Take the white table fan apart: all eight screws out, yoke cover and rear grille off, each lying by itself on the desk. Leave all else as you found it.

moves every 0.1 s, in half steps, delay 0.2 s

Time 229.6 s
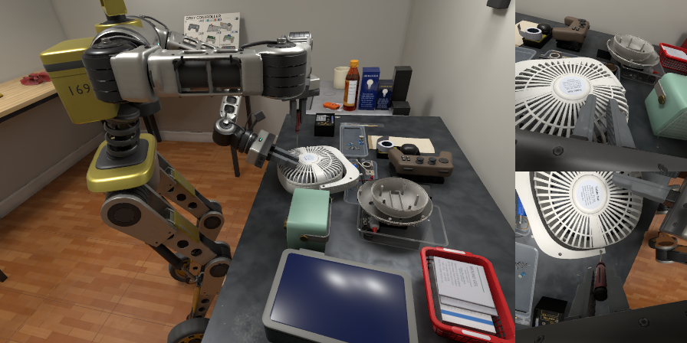C535 R521596445497600500404497471014e506536375 L517610412589539475472500404015e474563493

R498510496503390502500
R498510496502392501500
R500510497500430503500
hold
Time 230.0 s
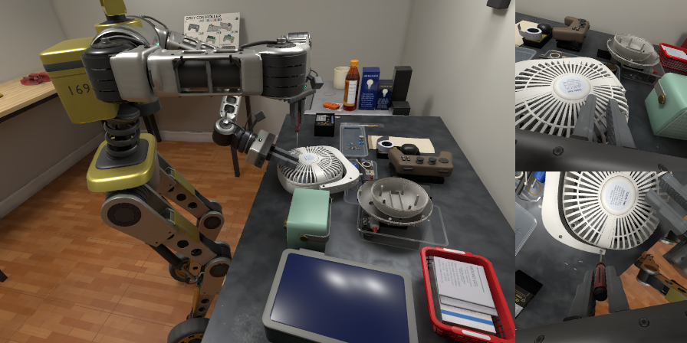C535 R521596445498600500433499426014e506536375 L517610412589539475472500404015e474563493

hold
R500510497499498502500
hold
hold
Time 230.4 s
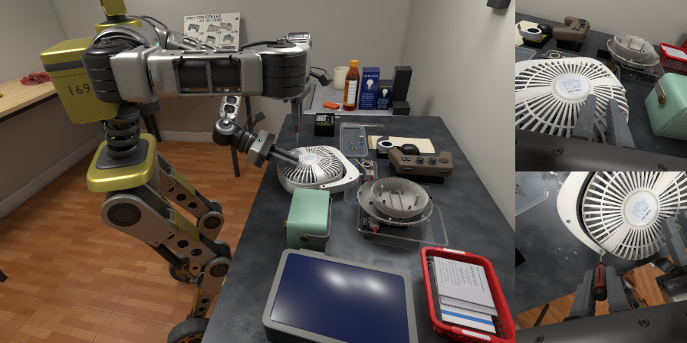C535 R521596445498600500458499409014e506536375 L517610412589539475472500404015e474563493

R500512497500454503500
R498512496502408501500
R498512496502390501500
R500512497500388503500e500496500
